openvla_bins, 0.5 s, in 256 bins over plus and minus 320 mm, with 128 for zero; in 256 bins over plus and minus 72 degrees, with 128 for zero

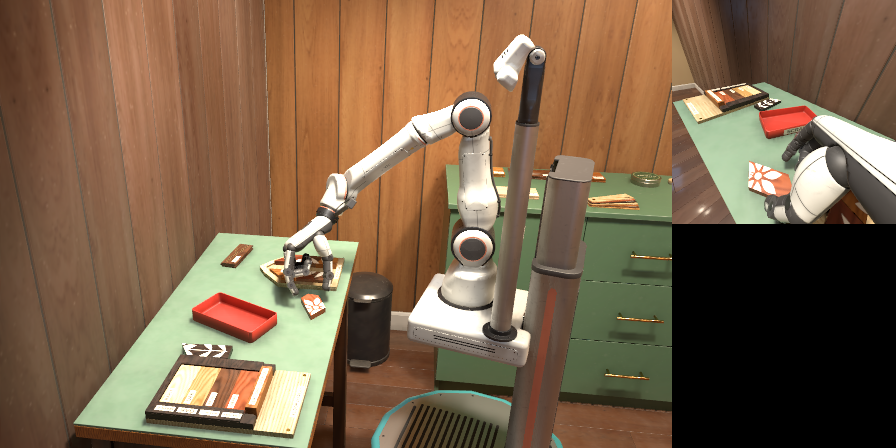R -70 169 1679, 14 99 -7, -95 11 -30, 42, tips 21 23 177, 21 110 178, 9 62 105, -14 57 94, -30 55 85. Base. Camera 874, 1 -92 -40

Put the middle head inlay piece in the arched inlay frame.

131 140 124 128 129 128 78 128 128 128 128 128 128 128 128 128 128 128 128 128 128 128 128 128 128
